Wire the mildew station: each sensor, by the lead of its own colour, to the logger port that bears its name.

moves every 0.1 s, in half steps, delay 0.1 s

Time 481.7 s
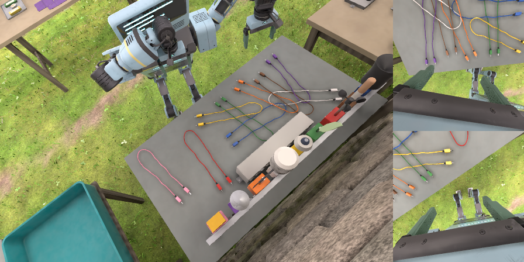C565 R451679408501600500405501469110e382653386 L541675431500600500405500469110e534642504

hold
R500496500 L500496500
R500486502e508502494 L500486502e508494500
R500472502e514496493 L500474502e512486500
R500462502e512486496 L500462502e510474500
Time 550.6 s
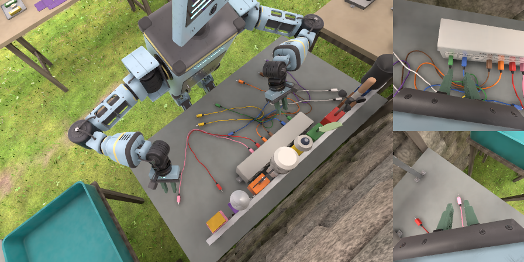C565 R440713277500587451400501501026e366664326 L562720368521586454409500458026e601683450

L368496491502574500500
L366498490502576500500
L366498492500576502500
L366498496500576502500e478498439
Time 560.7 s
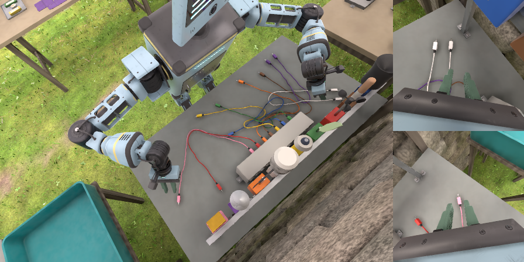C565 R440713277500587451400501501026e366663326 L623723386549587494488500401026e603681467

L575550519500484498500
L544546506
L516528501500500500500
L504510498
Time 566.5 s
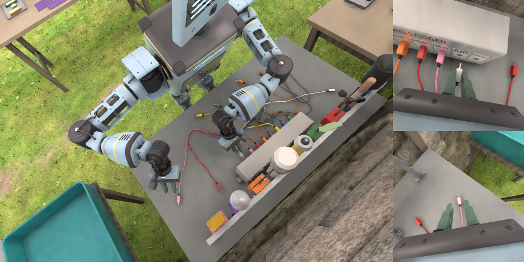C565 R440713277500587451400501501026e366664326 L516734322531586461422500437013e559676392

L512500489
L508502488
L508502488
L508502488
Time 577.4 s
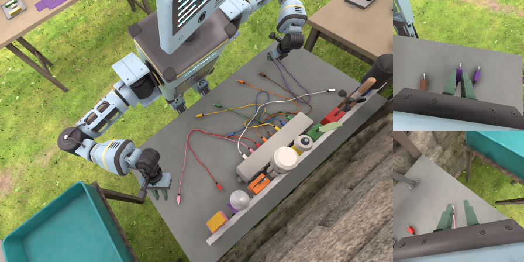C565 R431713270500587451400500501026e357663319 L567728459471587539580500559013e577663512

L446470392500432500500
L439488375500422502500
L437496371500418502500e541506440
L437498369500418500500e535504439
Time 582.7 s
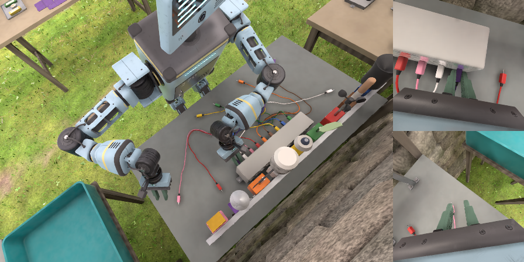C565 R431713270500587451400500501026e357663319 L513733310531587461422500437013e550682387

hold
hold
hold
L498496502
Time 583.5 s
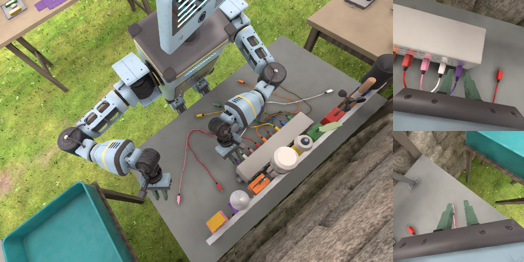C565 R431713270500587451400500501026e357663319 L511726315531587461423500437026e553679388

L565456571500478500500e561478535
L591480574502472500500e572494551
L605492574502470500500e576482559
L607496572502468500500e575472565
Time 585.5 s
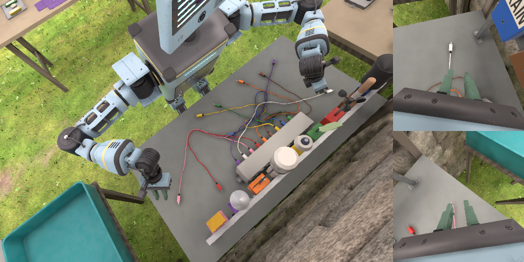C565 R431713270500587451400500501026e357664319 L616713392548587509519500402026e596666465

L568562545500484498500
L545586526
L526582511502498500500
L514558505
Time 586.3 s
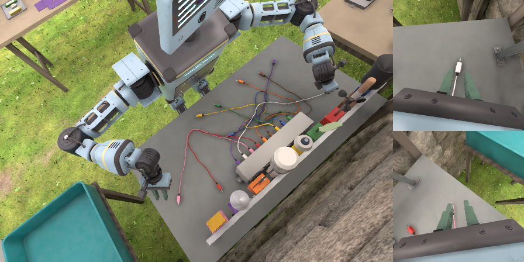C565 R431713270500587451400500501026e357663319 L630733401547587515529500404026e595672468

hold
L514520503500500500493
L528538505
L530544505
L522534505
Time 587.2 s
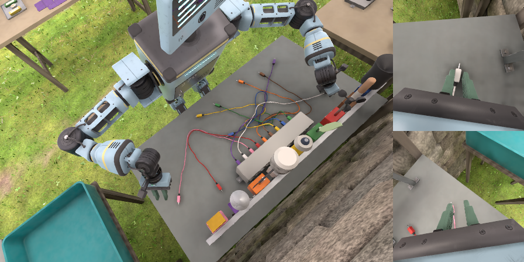C565 R431713270500587451400500501026e357663319 L636742402547587515529500404019e595675467

hold
hold
hold
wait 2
L500468500
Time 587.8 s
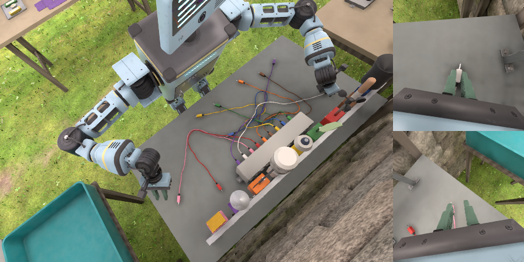C565 R431713270500587451400500501026e357663319 L636742402547587515529500404013e595675467

L498436498
L489412488498502500500
L473410477500508500500
L446426454500518500500e505472482
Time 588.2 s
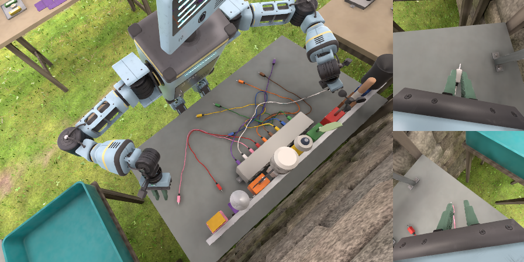C565 R431713270500587451400500501026e357663319 L634728400548587513527499404013e595671469

L421452433500526500500
L407468422502530500500
L403474420500530500500
L401478418500532500500
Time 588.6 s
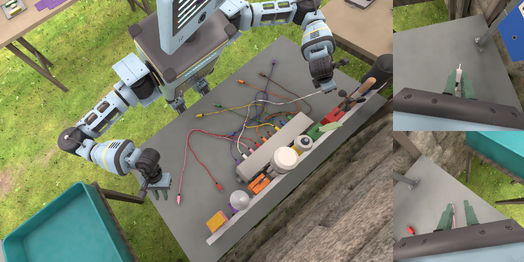C565 R431713270500587451400500501026e357664319 L617717386550587504508500400013e596668459

L401478418500532500500e497494430
L401478418500532500500e493488424
L401478418500532502500e489488421
L401480420500532502500e485492419
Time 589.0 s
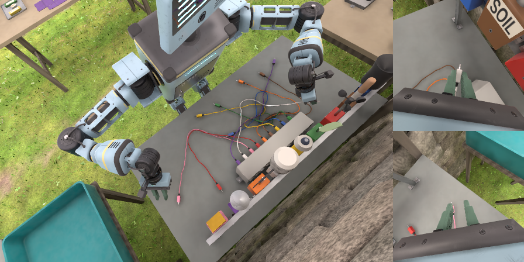C565 R431713270500587451400500501026e357663319 L595712369550586492484500401013e595667443

L401476420500532500500e479492415
L399478420500532500500e474490413
L399476418500532500500e468488413
L399478420500532500500e461488414
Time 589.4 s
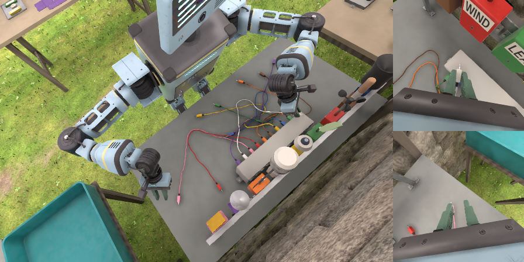C565 R431713270500587451400500501026e357663319 L576708354547587482464501407013e591665429

L401476420498532500500e455486416
L401476420498532502500e451486420
L399478420500532502500e445486422
L399476420500532500500e439484423
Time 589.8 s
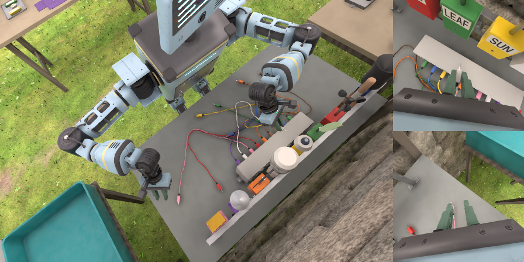C565 R431713270499587451400500501026e357664319 L552703335540587471440500420013e578661407

L403478418498530500500e435486429
L423488415498528500500e438492439
L453496414498524500500e446496452
L493506430500514500500
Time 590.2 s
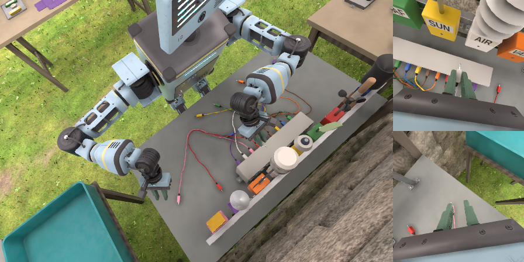C565 R431713270500587451400500501026e357664319 L533699317533587463424500435013e565659393

L520504451
L523504475
hold
hold
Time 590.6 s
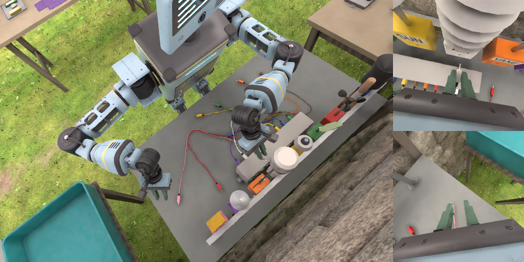C565 R431713270500587451400500501026e357664319 L535700308531587461422500438013e562660392

hold
hold
L512500496
L522500495
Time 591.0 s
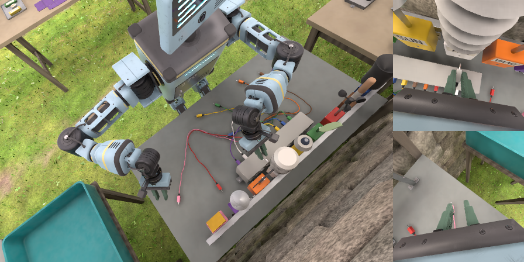C565 R431713270500587451400500501026e357664319 L536700307532587461422500438013e562660392

L520500491
L512500489
L508500488
L508502490
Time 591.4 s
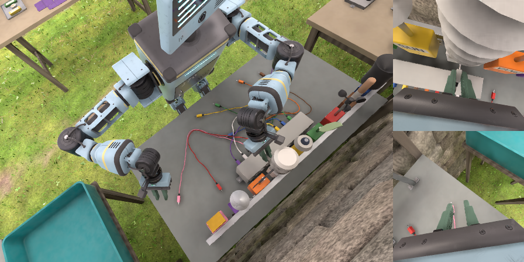C565 R431713270500587451400500501026e357664319 L539700305531587461422500438013e562660392

L508502488
L510502488
hold
L508502492
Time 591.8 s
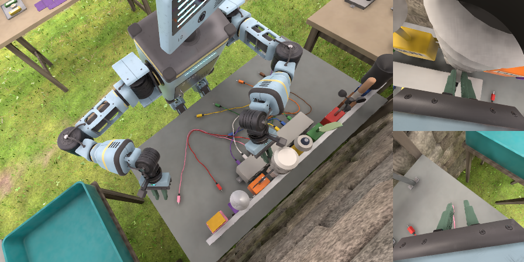C565 R431713270500587451400500501026e357663319 L540700304531587461422500438013e562660391

hold
hold
hold
L515504485
L523506477
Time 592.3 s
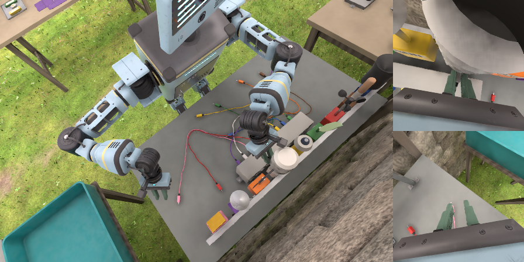C565 R431713270500587451400500501026e357664319 L540700303531587461422500438013e562660391

L521506477
hold
hold
hold
L508504492
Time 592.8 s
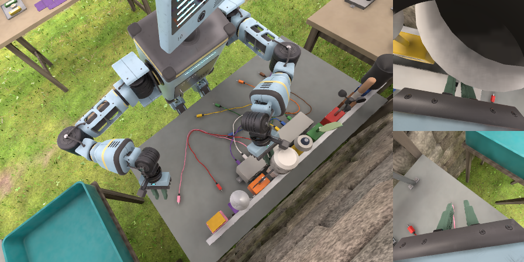C565 R431712271500587450400500501026e357664319 L541700302531587462422501438013e560661390

L502500500
L500500502
Le504492504
hold
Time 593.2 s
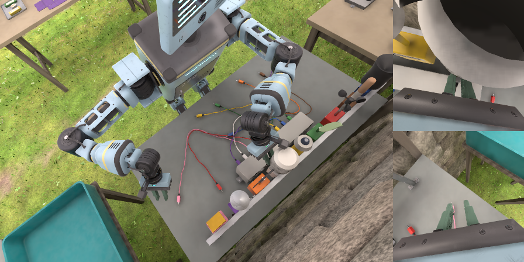C565 R431713270500587451400500501026e357663319 L541700302531587461422500438013e561660391

hold
L500498502500500500513
hold
hold
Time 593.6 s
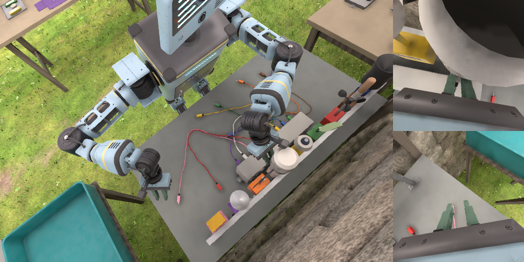C565 R431713270500587451400500501026e357663319 L541700303531587461422500438026e562660391

L500500500
L498496502
L487476513
L475452533500506500500
L458450558500524500500
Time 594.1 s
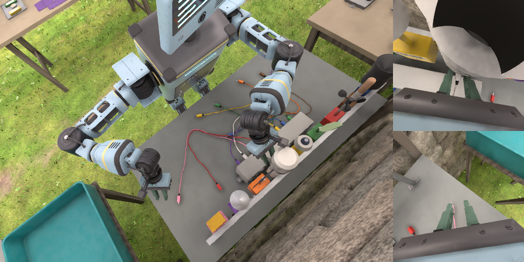C565 R431713270500587451400500501026e357663319 L539696305531587461421500438026e563657392

L443464580502544500500
L436490591502562500500e560502557
L434510597502574502500e563514565
L434522601502580502500e557524564
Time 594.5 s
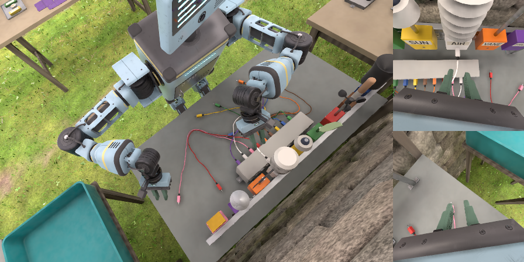C565 R431713270500587451400500501026e357663319 L527690322516586452405501470026e575657404

L436526601502582500500
L438528598500582500500
L442536594502580502500
L446542590502580502500
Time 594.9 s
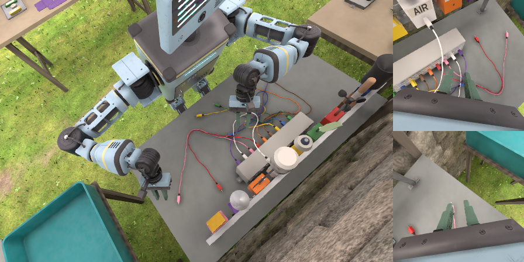C565 R431713270500587451400500501026e357663319 L514696344486586451404501529026e584664416

L450546588502582502500
L456550584502582502500
L461554580502580500500e511536530
L465558579500580500500e505534524
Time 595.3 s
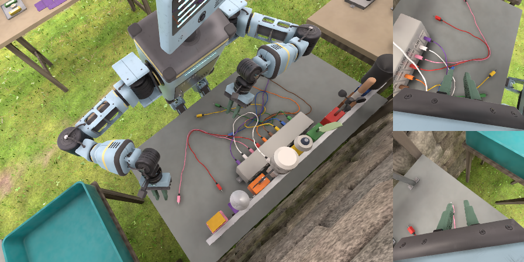C565 R431713270500587451400500501026e357663319 L505706362461587468437500578026e588673424

L469560577500580500500
L475564573502580500500
L479566571502580500500
L481568567500580500500
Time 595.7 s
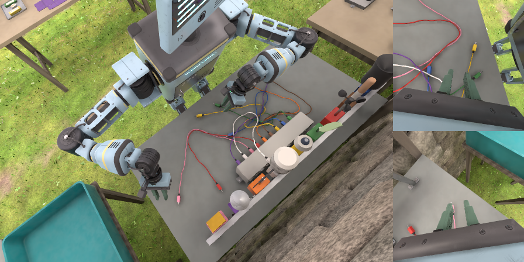C565 R431713270500587451400500501026e357663319 L499719379450587496492500600026e587682426

L483566563500576500500
L488552552500560500500
L493536536500542500500
L499520516500522500500
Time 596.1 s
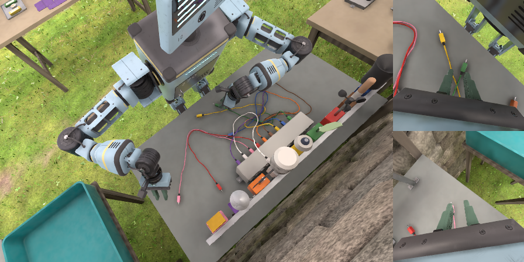C565 R431713270500587451400500501026e357663319 L496731391454587520540500591026e584689424

L500506504
hold
hold
L500500500
hold
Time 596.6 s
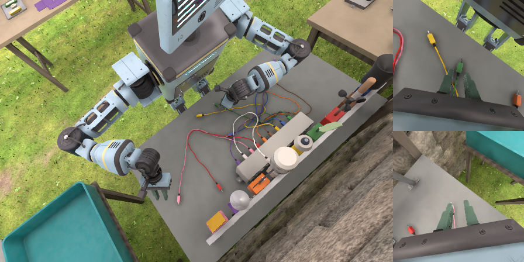C565 R431713270500587451400500501026e357663319 L496733392455587523546500589026e584689423

hold
L488522509500504498500e494506492
L477542519498506498500e488518490
L475544519498506498500
L481536513
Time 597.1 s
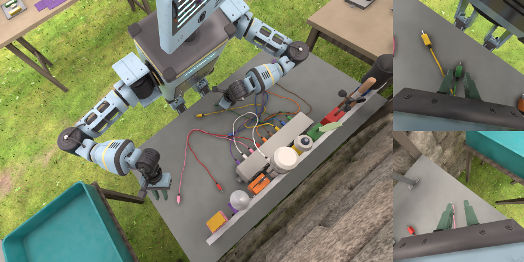C565 R431713270500587451400500501026e357663319 L493739395457587524548500588026e582691422

L488522506
hold
hold
L502500500500500500474
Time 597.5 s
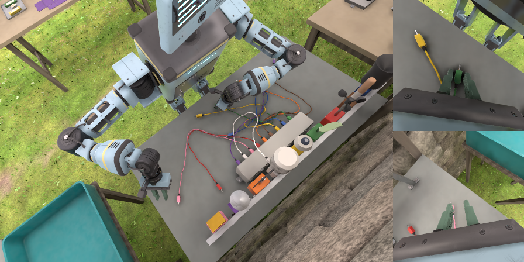C565 R431713270500587451400500501026e357663319 L490743396458587524549500587026e581694421

hold
hold
hold
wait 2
L500470498
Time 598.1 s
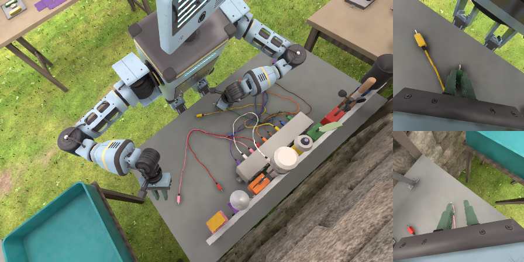C565 R431713270500587451400500501026e357663319 L491743396458587524549500587013e581694422

L500438498500498500500
L506416494500492500500
L517408487502480500500
L535424471502458502500
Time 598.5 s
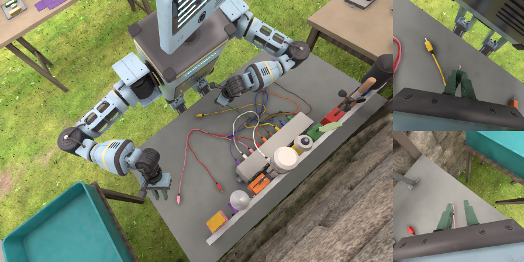C565 R431713270500587451400500501026e357663319 L492726394456588521542500591013e583686421

L552448460500438502500e539460562
L562466455500428502500
L566474451500426500500
L568478449500426500500
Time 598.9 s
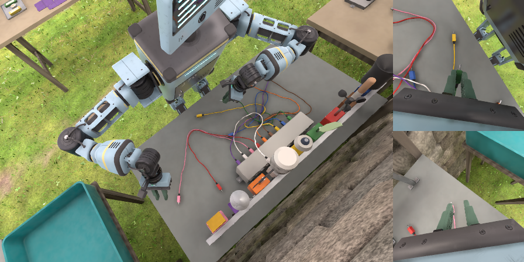C565 R431713270500587451400500501026e357664319 L505717385451587497494500600013e591679435

L570478449500426500500
L570478451500426500500
L570478453498426498500
L572478453498426498500e507476528
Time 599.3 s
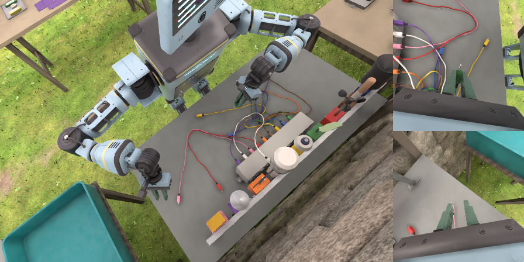C565 R431713270500587451400500501026e357664319 L520713374460587471442500581013e594676445

L574478453500426500500e505476518
L574478455500426500500e504480508
L574478455500424500500e502484498
L576476457500424500500
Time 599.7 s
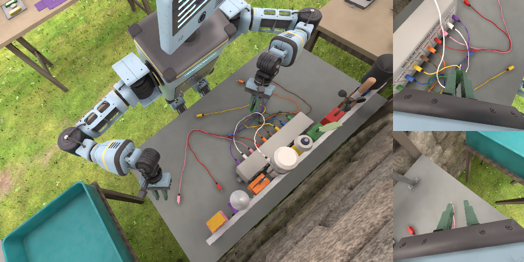C565 R431713270500587451400500501026e357664319 L534708365478587456411500545013e595672448

L576478459500426500500
L576478459500426498500
L576476459500424498500
L576478463498424500500
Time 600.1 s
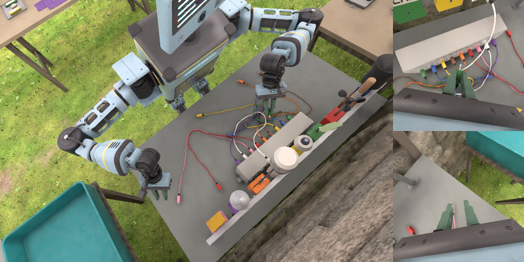C565 R431713270500587451400500501026e357663319 L552703355508587451401500483013e594669441

L576480463498428500500e490480456
L576488453500438498500e488482451
L574496445500452498500e486490451
L558504448500472500500
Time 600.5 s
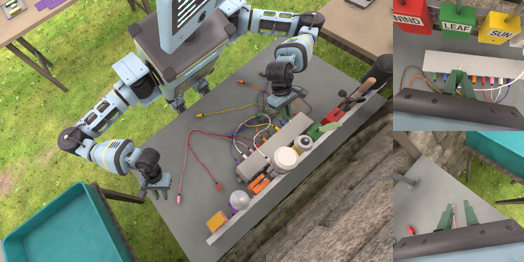C565 R431713270500587451400500501026e357663319 L568700345530587460420500441013e592665432

L540506460
L519502479
L506502494
hold
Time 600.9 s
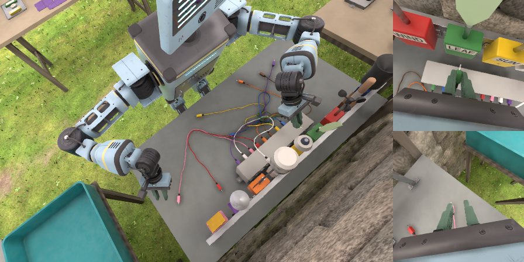C565 R431713270500587451400500501026e357664319 L574701339531587461422500437013e591666429

hold
hold
L514498495
L526498491
L522500489
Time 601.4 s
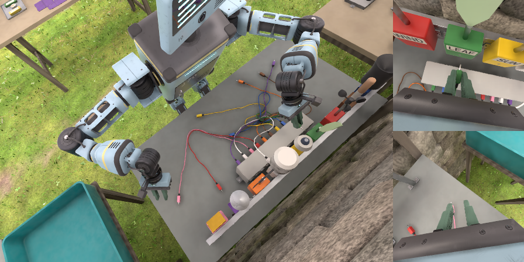C565 R431713270500587451400500501026e357664319 L576701338531587461422500437013e591666429

L512500489
L509500486
L508500488500500498500
L508502488
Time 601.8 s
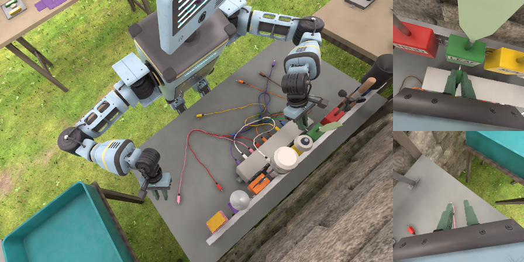C565 R431713270500587451400500501026e357664319 L579701336531587461422500437013e590666427

L508502488
hold
L504502496
hold
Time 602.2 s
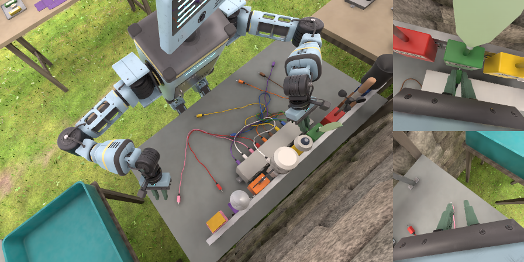C565 R431713270500587451400500501026e357664319 L580701334531587461422500437013e590666427

hold
L513506487
L521506477
L519508479
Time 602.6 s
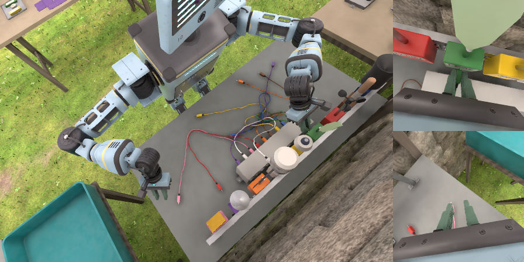C565 R431713270500587450400500501026e357663319 L581701333531587462422501438013e589666425

hold
hold
hold
L506504494
L500500500
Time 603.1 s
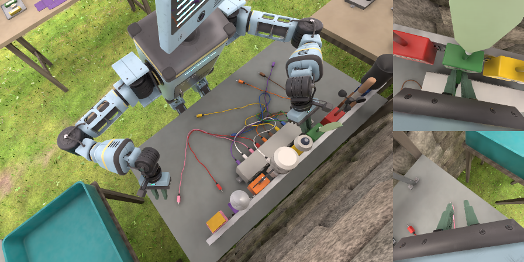C565 R431713271500587450400500501026e357664319 L581701333531587462422501438013e589666425

L498500502
L498498502498500500500
hold
hold
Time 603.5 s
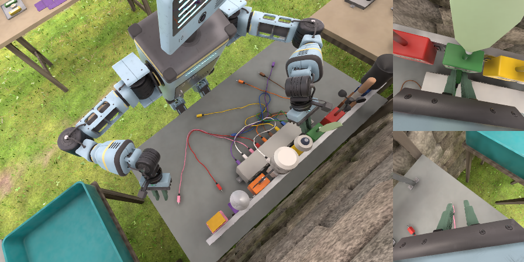C565 R431713270500587451400500501026e357664319 L581701333532587461422500437013e590667426

L498498502500500500513
hold
hold
L500500500
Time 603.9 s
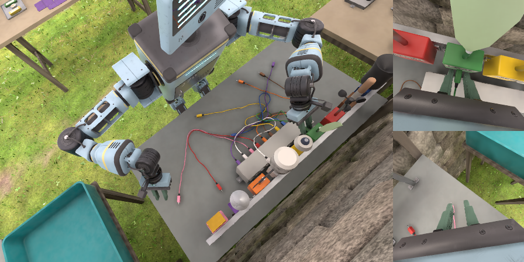C565 R431713270500587451400500501026e357664319 L580700333532586461422500437026e590666426

L500498502e500490500
L490476512500502500500
L473452525500506500500
L444446538500522502500
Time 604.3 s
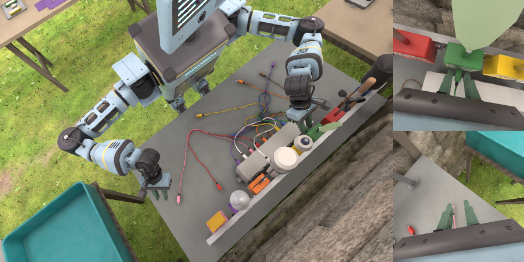C565 R431713270500587451400500501026e357663319 L579697335531586461421500438026e590663428

L420454545500542502500
L406476544502560500500
L398496538502572500500e509502528
L397508534502576502500e509508526
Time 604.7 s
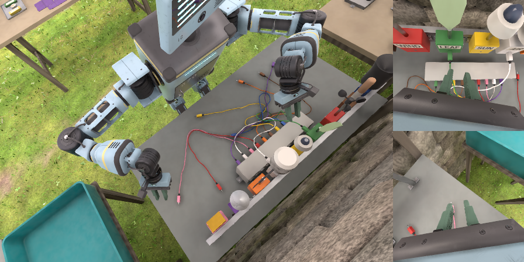C565 R431713270500587451400500501026e357663319 L561689344516587453405500469026e592662434

L401514532502578502500e503514514
L405522526502578500500e500522502
L411530518500578500500e498526496
L419540511500578502500
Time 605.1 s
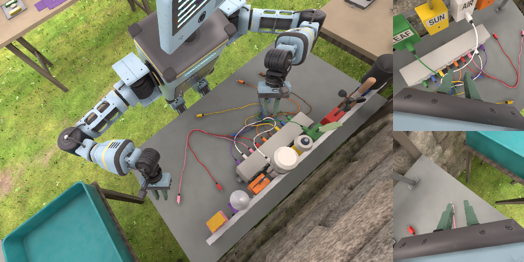C565 R431713270500587451400500501026e357663319 L543692351492587452402501518026e593665436

L428548505502576502500
L436556499502576500500
L442562494500578500500
L446570490500578500500
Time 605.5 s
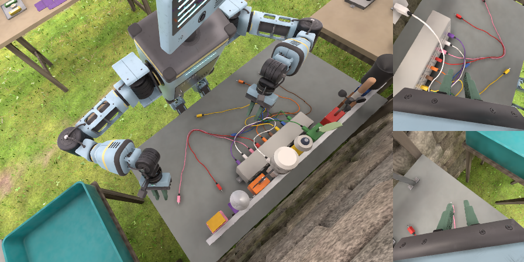C565 R431713270500587451400500501026e357663319 L526704352464587467432500574026e590675429

L450576490500574500500
L460592492500560498500e470542457
L472602495500544498500e473544471
L486588497500524500500e482542489
